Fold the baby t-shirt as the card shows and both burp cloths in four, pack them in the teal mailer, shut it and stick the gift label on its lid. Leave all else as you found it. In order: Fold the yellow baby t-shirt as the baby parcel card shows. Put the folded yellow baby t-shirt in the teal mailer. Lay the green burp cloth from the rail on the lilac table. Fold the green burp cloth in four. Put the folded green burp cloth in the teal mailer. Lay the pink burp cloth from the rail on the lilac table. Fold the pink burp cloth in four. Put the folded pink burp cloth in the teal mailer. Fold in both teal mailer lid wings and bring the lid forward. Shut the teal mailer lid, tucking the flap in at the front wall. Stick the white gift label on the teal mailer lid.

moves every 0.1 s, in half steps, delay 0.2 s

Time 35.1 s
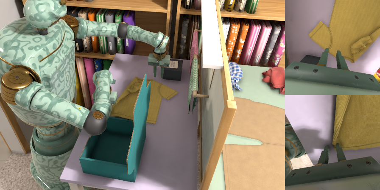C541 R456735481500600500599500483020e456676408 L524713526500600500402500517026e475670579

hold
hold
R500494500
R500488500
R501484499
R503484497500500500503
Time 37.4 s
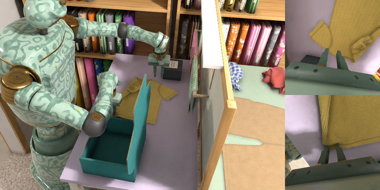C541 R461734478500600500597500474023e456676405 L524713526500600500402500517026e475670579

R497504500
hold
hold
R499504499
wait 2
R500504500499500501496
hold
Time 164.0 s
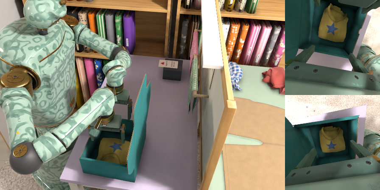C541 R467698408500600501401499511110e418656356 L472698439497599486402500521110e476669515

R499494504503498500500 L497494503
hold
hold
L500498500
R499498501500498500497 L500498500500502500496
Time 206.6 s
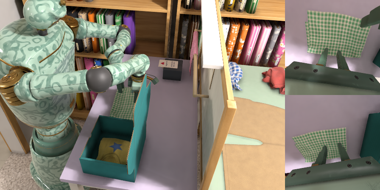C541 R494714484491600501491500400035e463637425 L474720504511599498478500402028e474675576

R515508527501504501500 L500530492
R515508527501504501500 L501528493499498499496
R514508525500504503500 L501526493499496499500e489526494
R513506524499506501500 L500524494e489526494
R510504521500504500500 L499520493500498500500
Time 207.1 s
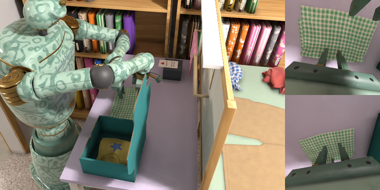C541 R498716491489599502486500401035e463641435 L474729502512599498481500402024e472681575

R507504516501504501500 L499516496500498500500
R503502508 L500510497
R500500503
hold
R500498500
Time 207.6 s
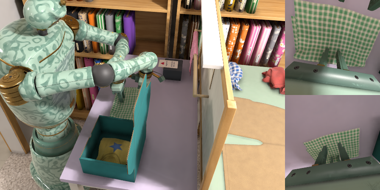C541 R500718495487599502483500401035e463644440 L474733500512599498483500402024e471684574

hold
L499500501
L499502501
L500504500
L500504500
L499504499
L499504499
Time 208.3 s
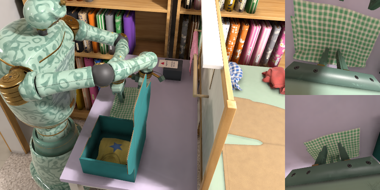C541 R500717495488599502483500401035e463644440 L474734500512599498482500402024e470684574

L500504500
L500504500
L500504500
L500504500500500500495
L500504500
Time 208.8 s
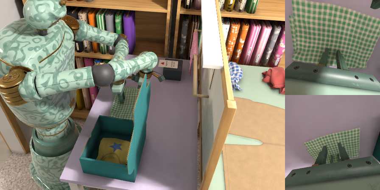C541 R500717495488599502483500401035e463644440 L474735500512599498482500402024e470685574

L500504500
hold
L500504500500500500497
hold
hold
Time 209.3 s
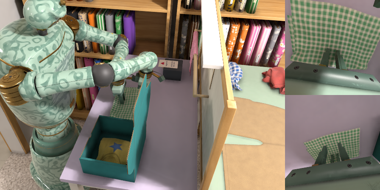C541 R500717495488599502483500401035e463644440 L474736500512599498482500402016e469686574

hold
L500502500500498500496
hold
L500502500499500499496
hold
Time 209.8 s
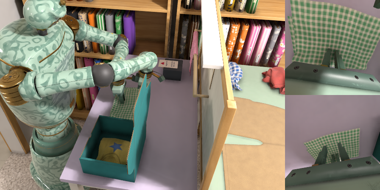C541 R500717495488599502483500401035e463644440 L475736500512599498483500401013e470686574

L500504500500500500497
hold
hold
hold
L497502500500500500495
hold
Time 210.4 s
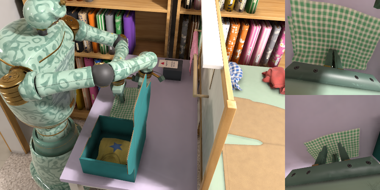C541 R500717495488599502483500401035e463644440 L475736500512599498483500401004e469686574

L500504500
hold
hold
hold
L500496500500500500510
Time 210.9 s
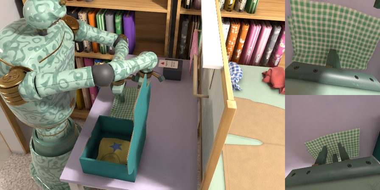C541 R500717495488599502483500401035e463644440 L474736500512599498483500401000e469686574

L499494499501500501515
L499492499501500504500
L497490497501500504507
L500492494501500507500
L501498493501500510507
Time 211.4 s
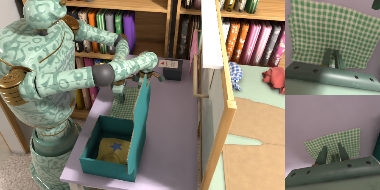C541 R500717495488599502483500401035e463644440 L474734500509600499483500401022e471684573

L501500493501500510500
L500500494500500508500
hold
hold
hold
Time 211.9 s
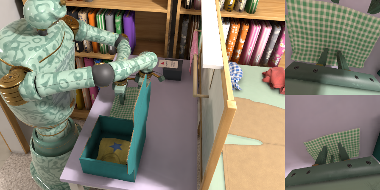C541 R500717495488599502483500401035e463644440 L475734499502600499483500401029e472684571

hold
hold
L499502501
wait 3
L499500499
L499504499
L500506500
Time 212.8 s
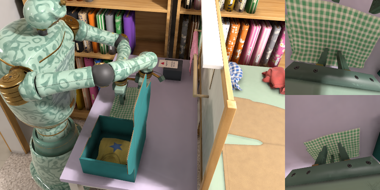C541 R500717495488599502483500401035e463644440 L475735499502600499483500401029e472684571

L500506500
L500506500
L500506500
L500508500
hold
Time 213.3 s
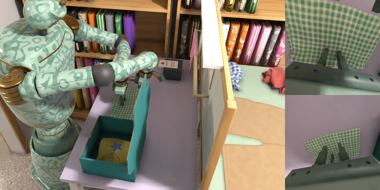C541 R500717495488599502483500401035e463644440 L475736499502600499483500401029e471685571

L499506501
hold
L500506500500500500497
hold
hold
hold
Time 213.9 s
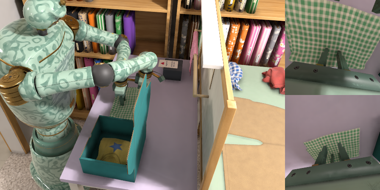C541 R500717495488599502483500401035e463644440 L475736499502600500483500401027e471685571

L497504500500500500496
hold
hold
L500506500
L500506500500500500497
hold
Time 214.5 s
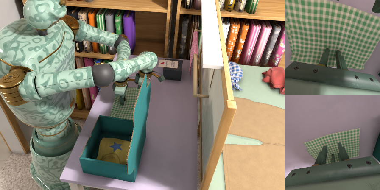C541 R500717495488599502483500401035e463644440 L475736499502600500483500401023e471685571

hold
hold
L499504501500500500495
hold
L497506500
hold
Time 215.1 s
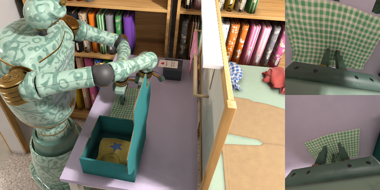C541 R500717495488599502483500401035e463644440 L475736499502600500483500401018e471685571

L499506499500500500496
hold
L499506501500500500495
hold
L499504501500500500497
hold
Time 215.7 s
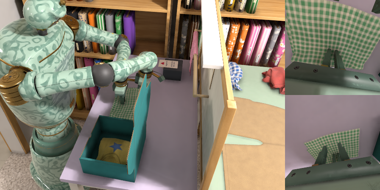C541 R500717495488599502483500401035e463644440 L475736499502600500483500401012e471685571

L499506499500500500497
hold
hold
hold
hold
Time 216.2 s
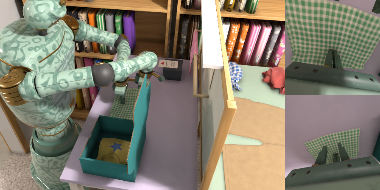C541 R500717495488599502483500401035e463644440 L475736499502600500483500401004e471685571

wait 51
L499504499500500500522
hold
L500502500
L499502501
L499504501500500500527
hold
hold
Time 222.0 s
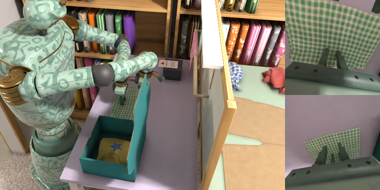C541 R500717495488599502483500401035e463644440 L475736499502600500483500401039e471685571

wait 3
L500506500
hold
L499506501500500500493
L499504501
hold
hold
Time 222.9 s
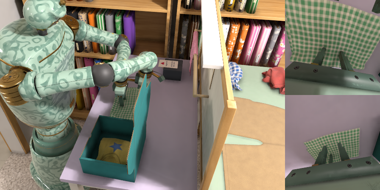C541 R500717495488599502483500401035e463644440 L475736499502600500483500401045e471684571

L500506500500500500493
hold
hold
L500504500
L500504500499500499493
hold
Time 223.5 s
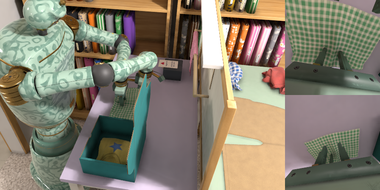C541 R500717495488599502483500401035e463644440 L475736499502600500483500401038e471684571

hold
hold
L499506501500500500493
hold
hold
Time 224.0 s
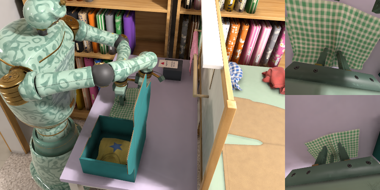C541 R500717495488599502483500401035e463644440 L475736499502600500483500401026e471685571

L499504499
L499504499500500500492
hold
L499506501
hold
L499504501500500500493
hold
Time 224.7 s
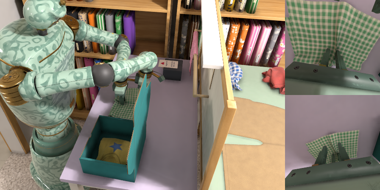C541 R500717495488599502483500401035e463644440 L475736499502600500483500401019e471685571

L499506499
hold
L497504500500500500495
hold
hold
L499506501
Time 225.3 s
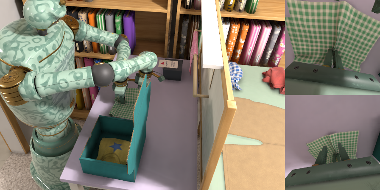C541 R500717495488599502483500401035e463644440 L475736499503600500483500401007e471684571

hold
L499504501
hold
hold
hold
L500506500
hold
hold
L499504501
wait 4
L500506500
hold
hold
L499504501
hold
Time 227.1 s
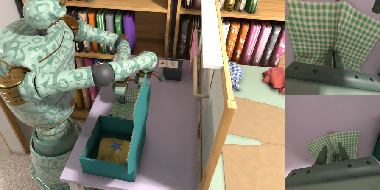C541 R500717495488599502483500401035e463644440 L475736499502600500483500401007e471684571

hold
hold
L500506500
hold
hold
L499504501
hold
hold
hold
L500506500
hold
hold
L499504501
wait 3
L500506500
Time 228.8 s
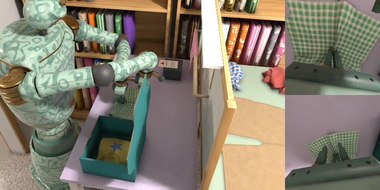C541 R500717495488599502483500401035e463644440 L475736499502600500483500401007e471684571

hold
hold
hold
L499504501
hold
hold
hold
L500506500
hold
hold
hold
L499504501
hold
hold
hold
L500506500
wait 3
L500502500
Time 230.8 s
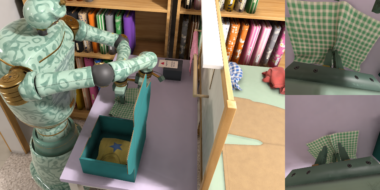C541 R500717495488599502483500401035e463644440 L475736499502600500483500401007e471684571

L499504501
L499504501500500500495
L499502501
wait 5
L497498500
L497494500
L494490500
L493486501
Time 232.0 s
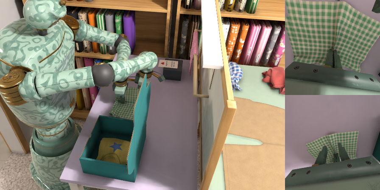C541 R500717495488599502483500401035e463644440 L475736499502600500483500401002e472684571

L493486501
L493488501
L492492500
L490496501
L487498501
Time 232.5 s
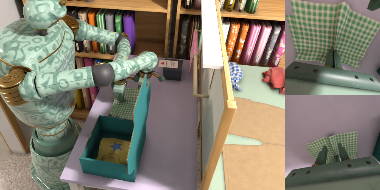C541 R500717495488599502483500401035e463644440 L473733499502600500483500401002e473682572

L486500503
L484500501
L483500503
L484498501
L487498501
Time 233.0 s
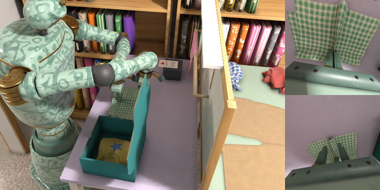C541 R500717495488599502483500401035e463644440 L470733499502600500483500401002e472682572

L490498501
L493500501
hold
hold
hold
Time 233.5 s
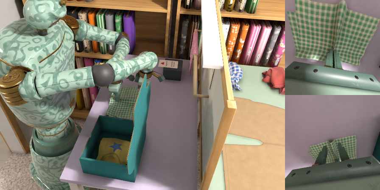C541 R500717495488599502483500401035e463644440 L468733500502600500483500401002e472682572

L497498500
L493498501
L487498501
L483498503
L480496503
L480496503
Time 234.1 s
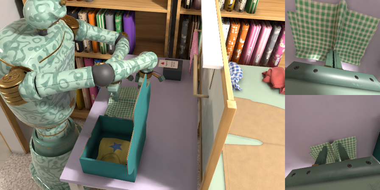C541 R500717495488599502483500401035e463644440 L465732500502600500483500401002e472682572

L482498501
L483500503
L486502503
L489506503
L490510501
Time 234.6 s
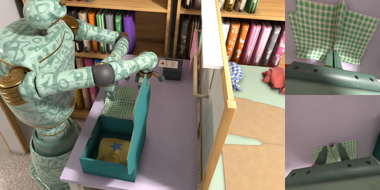C541 R500717495488599502483500401035e463644440 L461732501502600500483500401002e472682572

L492512500e492516500
L492510500
L494508500
hold
hold
